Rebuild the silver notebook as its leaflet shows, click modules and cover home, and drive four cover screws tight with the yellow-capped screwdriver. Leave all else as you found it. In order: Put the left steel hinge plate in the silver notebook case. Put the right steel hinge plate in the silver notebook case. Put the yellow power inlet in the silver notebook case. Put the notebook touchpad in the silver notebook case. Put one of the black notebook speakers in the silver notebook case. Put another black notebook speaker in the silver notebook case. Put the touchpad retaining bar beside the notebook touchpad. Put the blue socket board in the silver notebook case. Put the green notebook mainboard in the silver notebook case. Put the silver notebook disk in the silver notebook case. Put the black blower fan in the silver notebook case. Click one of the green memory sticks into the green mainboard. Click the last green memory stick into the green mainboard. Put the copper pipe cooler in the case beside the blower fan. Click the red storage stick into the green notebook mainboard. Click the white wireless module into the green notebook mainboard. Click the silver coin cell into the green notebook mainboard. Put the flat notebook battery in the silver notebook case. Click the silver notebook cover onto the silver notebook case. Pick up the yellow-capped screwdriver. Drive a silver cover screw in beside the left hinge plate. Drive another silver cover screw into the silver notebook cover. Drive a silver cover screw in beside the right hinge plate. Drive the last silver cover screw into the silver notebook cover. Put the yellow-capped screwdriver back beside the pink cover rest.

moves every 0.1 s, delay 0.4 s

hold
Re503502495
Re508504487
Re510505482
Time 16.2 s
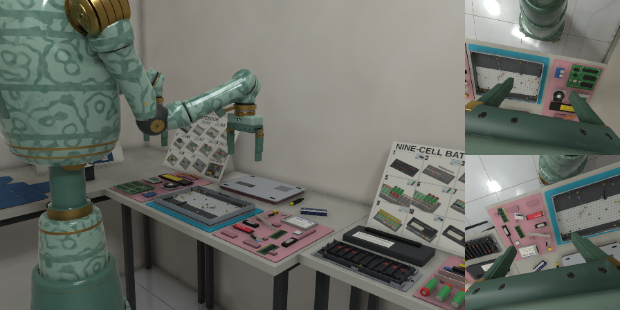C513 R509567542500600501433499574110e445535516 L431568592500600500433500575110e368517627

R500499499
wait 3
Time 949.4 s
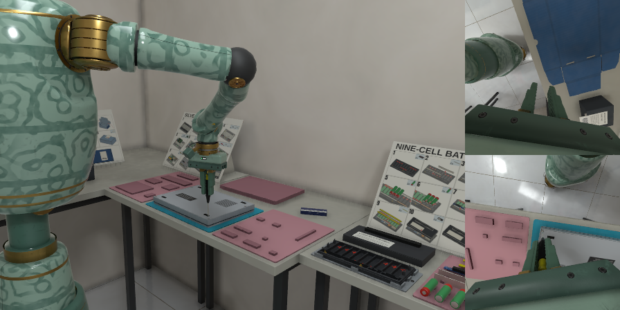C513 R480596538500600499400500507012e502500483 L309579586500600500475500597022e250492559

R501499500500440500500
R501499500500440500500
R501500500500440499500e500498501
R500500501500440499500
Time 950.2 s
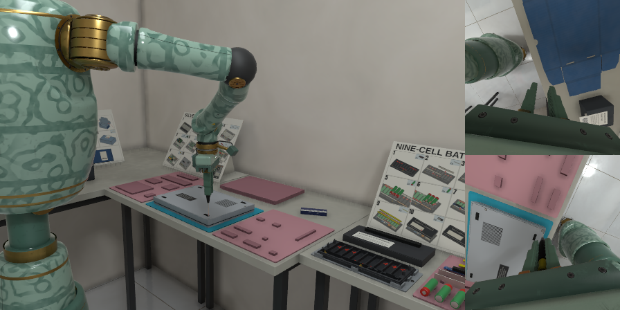C513 R481596539502600501502501400012e502499483 L310579586500600500475500597022e250492559

R499500501500439499500
R499499501500443500500e500498502
R500499500500463500500
hold
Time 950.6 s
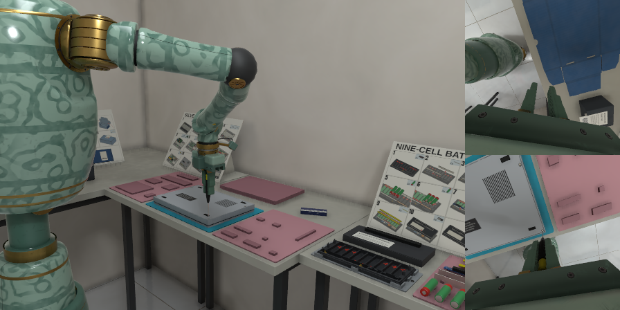C513 R481596539501600502579501438012e502500482 L310579586500600500475500597022e250492559

R500500499500498500500
hold
hold
hold
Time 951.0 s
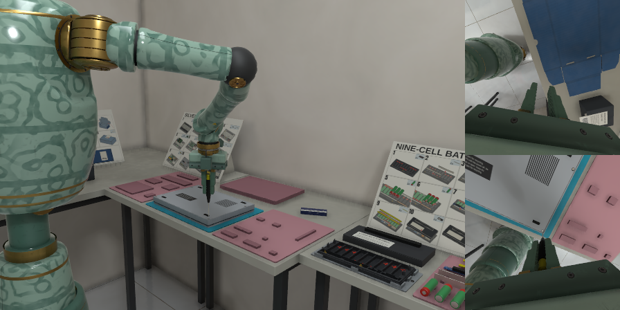C513 R481596539500600502599501489012e502500482 L309579586500600500475500597022e250492559

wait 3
R500501500499499500500
R500503501499497500500
R499504501500487500500
R499504500500476500500
R499504499500471500500
R499503499500476500500
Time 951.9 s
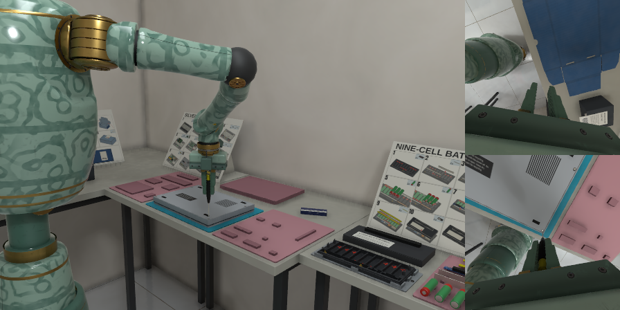C513 R481597539499600501600501490012e502500483 L309579586500600500475500597022e250492559

R500502500500507500500
R501502500500540500500
R501502499500557500500
R501502498501561500500e500499501
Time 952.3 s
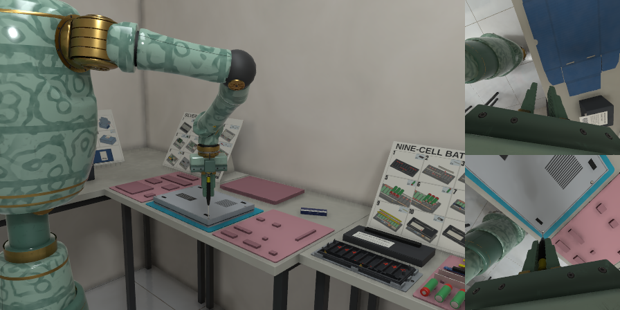C513 R481598539499600501597501526012e502501483 L309579586500600500475500597022e250492559

R501502498501563500500
R501502498501563500500
R501502498500562501500
R501502498500562501500
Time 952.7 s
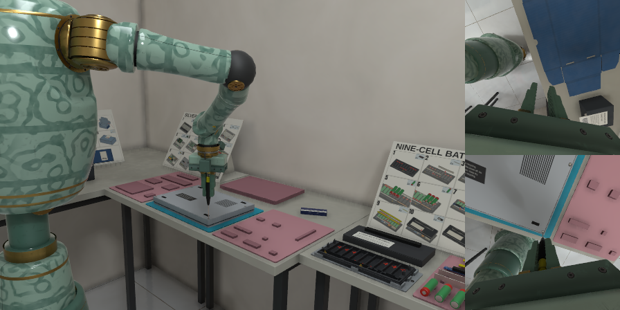C513 R481598539500600502591500459012e502501483 L309579586500600500475500597022e250492559

R500502498500563501500e500499501
R500502498500563501500
R499502498500562501500
R499502498500558501500
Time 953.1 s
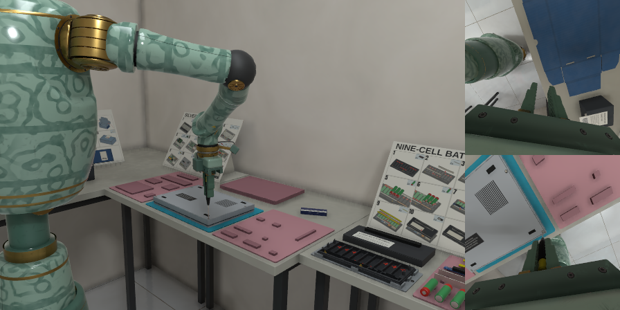C513 R481598539501600501514501401012e502501483 L309579586500600500475500597022e250492559

R499502498500538500500
R500502499499516500500
hold
R500502499
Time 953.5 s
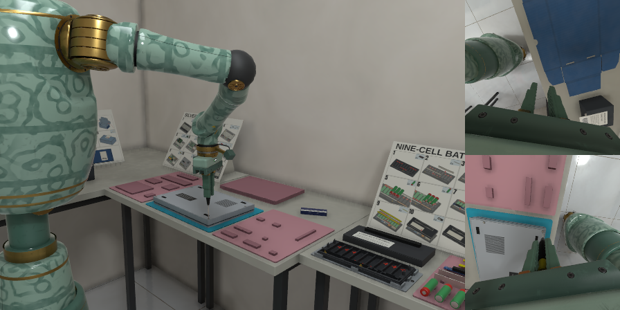C513 R481598538502600500442501418012e502501483 L309579586500600500475500597022e250492559

hold
hold
R500500499500477500500e500497501
R501498500499452500500
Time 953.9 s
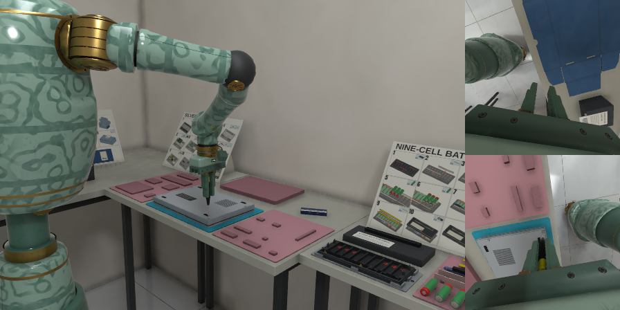C513 R481598539502600499432501426012e502501484 L309579586500600500475500597022e250492559

R501497501499441500500
R500496501500439500500
R499496500500439500500
R500496500500439499500
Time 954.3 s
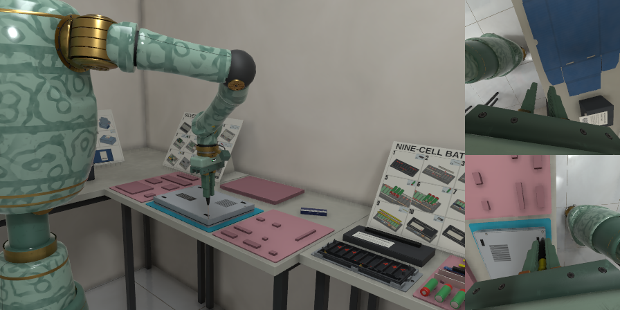C513 R481598538502600500459500409012e502501484 L310579586500600500475500597022e250492559

R500497501500440499500e501497499
R499498501500440500500
R499499501500440500500
R499500500500443500500
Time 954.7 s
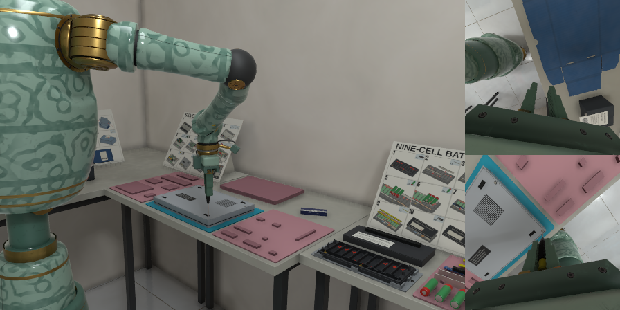C513 R481597539501600501546500411012e502501482 L309579586500600500475500597022e250492559

R500500500500463500500
hold
hold
R499500500500500500500
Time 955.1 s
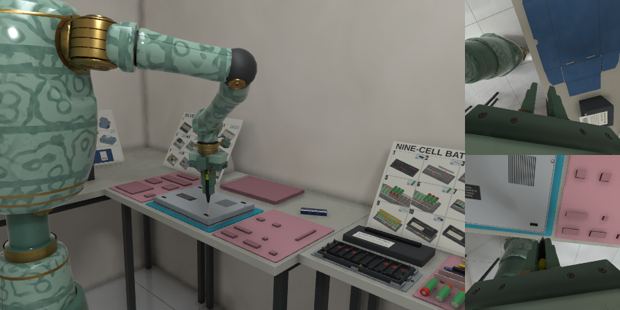C513 R481596539500600502599501484012e502500482 L309579586500600500475500597022e250492559

hold
hold
hold
hold
hold
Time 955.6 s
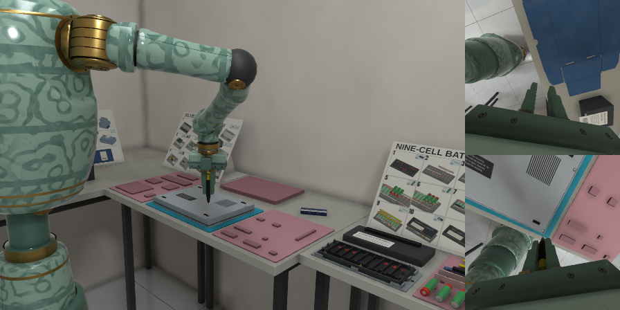C513 R481596539500600502599501489012e502501482 L309579586500600500475500597022e250492559

R500488500 L500500500500500500508
R499477500500501500500
R493472503499507500500
R485472508499516500500e500485509
R473474516500530500500e497486521
R463476521500542500500e493488531
R457477523500548501500e489488538
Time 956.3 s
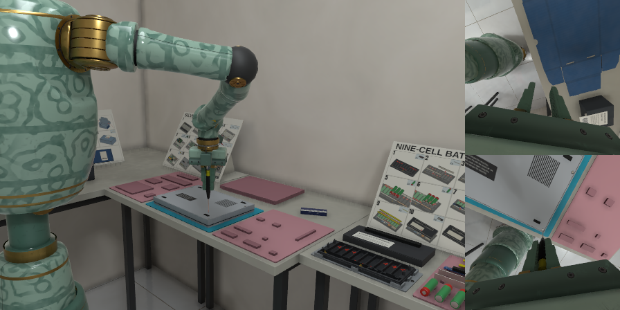C513 R480590539500600502599501487012e503497480 L310579586500600500475500597030e250492559

R455476524500550501500e485485542
R454476524501551501500e482484542
R454476524501551501500e477481544
R454476524500551501500
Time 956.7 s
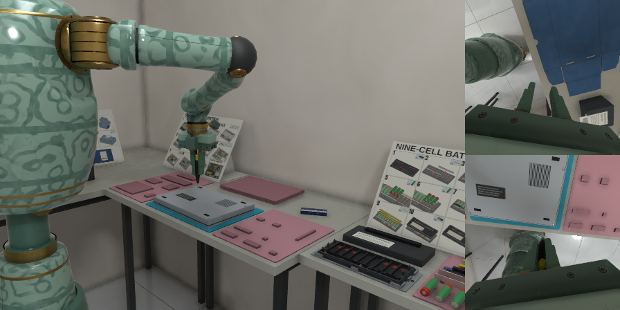C513 R468580547501600502582500443012e501491492 L310579586500600500475500597030e250492559

R456477523500550501500
R461481521500547501500
R468486516501541502500 L502499499500500499493
R478492510503525508500 L510497499500502497500
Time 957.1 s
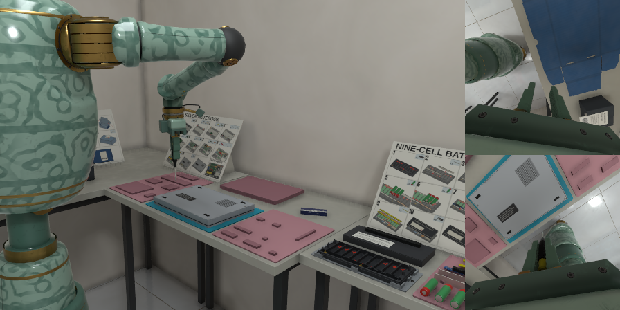C513 R447569558502600501513501401012e492483510 L310579586500600500475500597030e250492559

R487497506506509514500 L521493499500505495500
R492500504508502517500 L536489498499507492500
R493500504508500518500 L547487498499509489505
R492500504508499518500 L552485499499511487500
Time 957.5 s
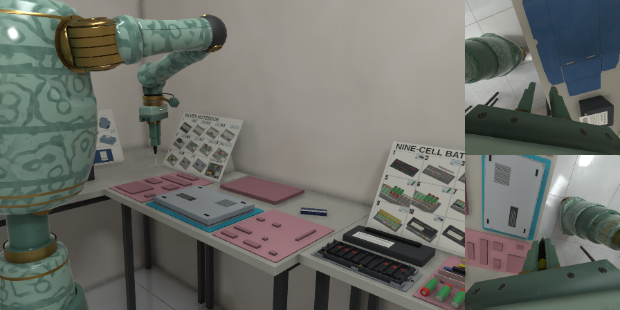C513 R434563565500600501460501408012e483477520 L310579586501600500475501597023e250492559

R492500504509499518500 L553485499499512486500
R492500503509500517500 L554484498499512486500
R493500503509500517500 L555484497499511486505
R493499503508500518500 L554483498499511486500
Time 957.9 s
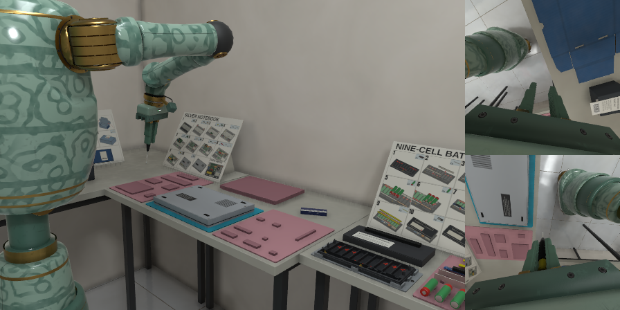C513 R430562567477597511456500410012e491486511 L326574585514599498487504599028e254498564

R494499503508500518500 L553484498499511486500
R494499502508500518500 L554483498499511486500
R494499502509500517500 L553483497499511486505
R494499502509500517500 L553483497499511486500
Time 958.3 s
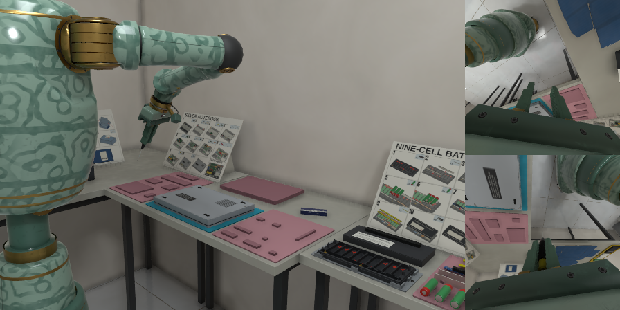C513 R426562569451584524456500410012e496495502 L352567584534594491507507600033e263507572

R494499502508500518500 L552483498499511486500
R494499502508500518500 L551483498499511486500
R495499502508500517500 L547485498499510487504
R495499501508500515500 L539489497499509488500
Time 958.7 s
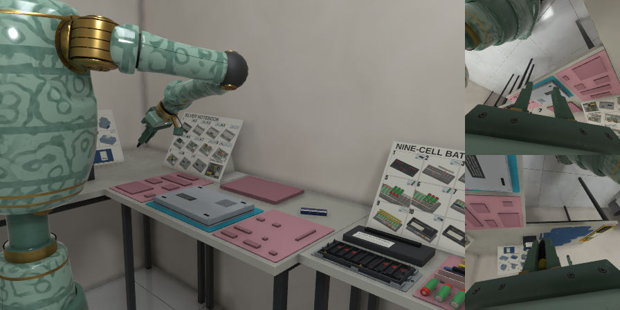C513 R423562570434568532456500410012e498506493 L371561583548586483522506597038e275515580

R496498500507500513500 L531495496499507490500
R497498500504500508500 L527504495500504494500
L526511493
L521514493
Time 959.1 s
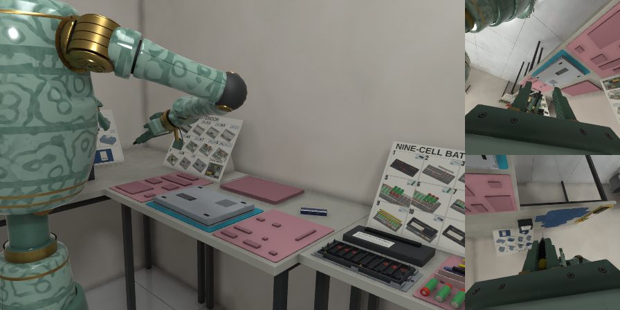C513 R421561572420545539456499410012e496519487 L392554582560575473538503592042e290521584

L515513494
L507508496
hold
L499500500
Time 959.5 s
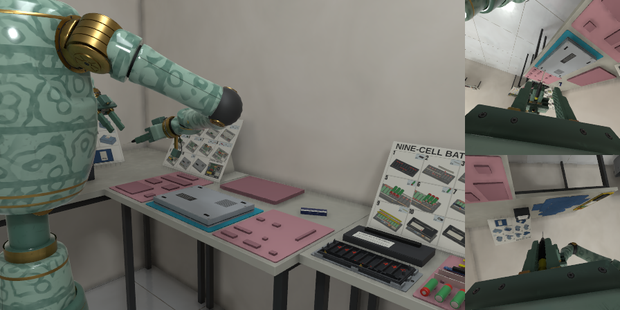C513 R420561572416536541456500410012e494523485 L404556579564571469544500590042e299527585

R500500500
L500500500
hold
hold
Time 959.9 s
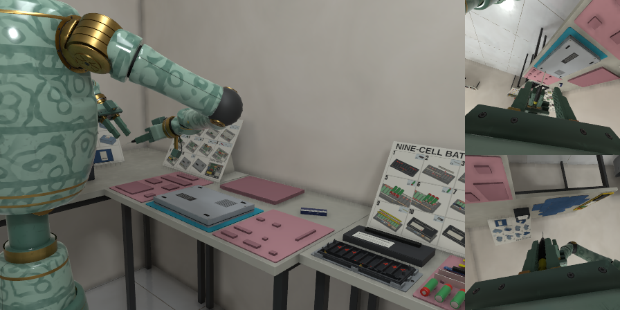C513 R420561572416536541456500410012e494523485 L407559578564571470543500590042e300528584

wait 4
L503505499500500500484
L506511498500500500474
L509514496
L509513496
L508511496
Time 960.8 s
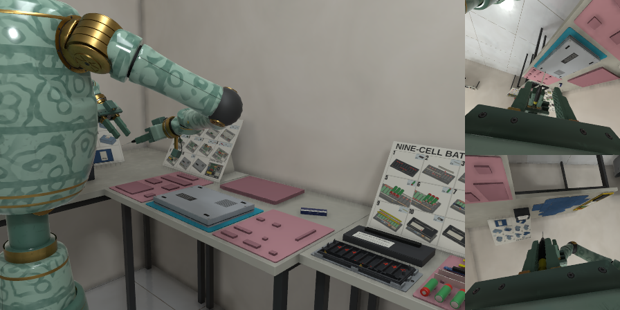C513 R420561572416536541456500410012e494523485 L407560578564571470543500590040e301529584

L506508497
L503504498
hold
hold
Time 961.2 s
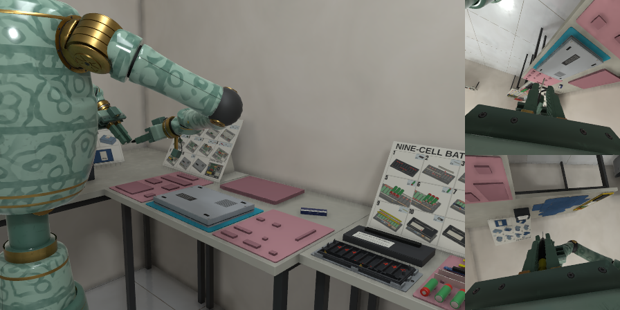C513 R420561572416536541456500410012e494523485 L411566576564571469543500590016e304532583

L500500499500500500484
hold
hold
hold
L500499501
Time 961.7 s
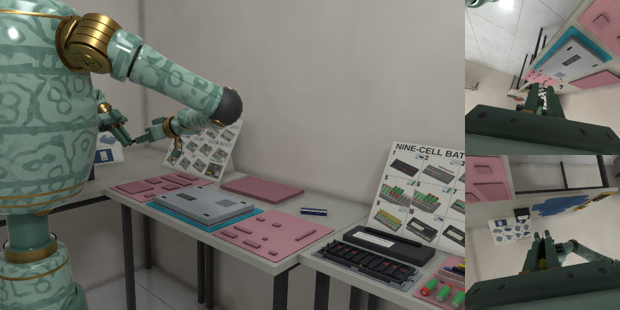C513 R420561572416536541456500410012e494523485 L412567576564571470543500590007e305533582

hold
hold
R499500499500500500518
hold
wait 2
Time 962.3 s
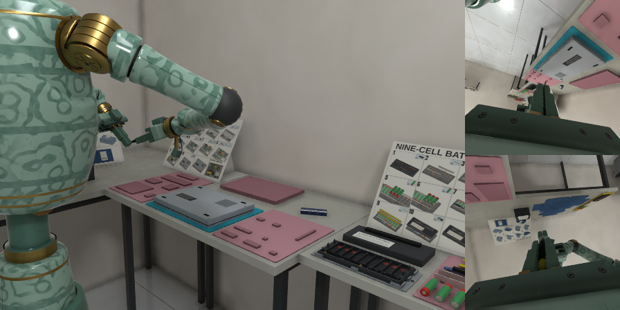C513 R420561572416536541456500410012e494523485 L412567576563571469544500590001e305533583

R501499499500500500516
R505497497
R509495495
R508496496499500497500e506487498
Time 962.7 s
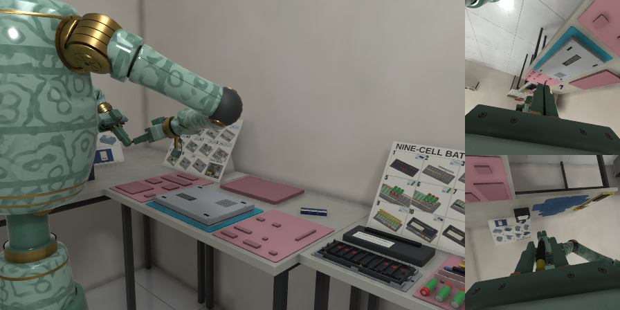C513 R420561572416536541456500410030e494523485 L412567576564571469543500590001e305533583

R504499498497500493500e506482505
R501500499495500490500
R501501499494500488500
R502501499494500487500
